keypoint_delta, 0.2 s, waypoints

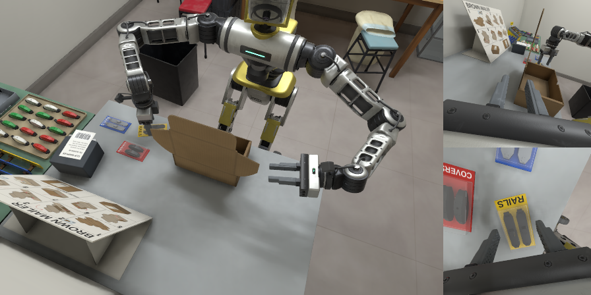R -256 797 641, 0 100 0, -11 0 99, 66. L 160 651 357, -97 19 17, 17 -1 99, 30. Base. Camera 1630, 2 83 56, 100 -2 0

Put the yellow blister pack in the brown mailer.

R500518501500499503500500494 L500500500500500500500500500 B500500500
